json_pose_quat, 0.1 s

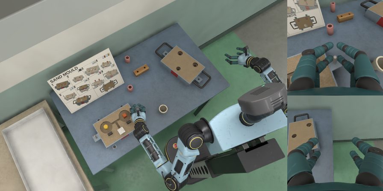R 476 -298 1083, 78 14 -61, 17 -98 0, 75, tips 19 -46 131, 19 46 131, -19 46 131, -19 -46 131. L 386 384 977, 80 -17 -57, -21 -98 0, 6, tips 19 11 131, 19 -11 131, -19 -12 131, -19 12 131. Base. Camera -15 494 2324, 32 -12 -94, -35 -94 0
{"right": {"position": [0.476, -0.298, 1.083], "rotation": [0.039, -0.894, -0.077, -0.440], "gripper": 0.075, "thumb": [0.019, -0.046, 0.131], "index": [0.019, 0.046, 0.131], "middle": [-0.019, 0.046, 0.131], "ring": [-0.019, -0.046, 0.131]}, "left": {"position": [0.386, 0.384, 0.977], "rotation": [0.050, 0.882, -0.093, 0.459], "gripper": 0.006, "thumb": [0.019, 0.011, 0.131], "index": [0.019, -0.011, 0.131], "middle": [-0.019, -0.012, 0.131], "ring": [-0.019, 0.012, 0.131]}, "base": [0.000, 0.000, 0.000]}

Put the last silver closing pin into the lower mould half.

{"right": {"rotation": [0.040, -0.894, -0.077, -0.440], "middle": [-0.019, 0.045, 0.131], "ring": [-0.019, -0.045, 0.131]}, "left": {"position": [0.386, 0.384, 0.969], "middle": [-0.019, -0.002, 0.127], "ring": [-0.019, 0.003, 0.127]}}
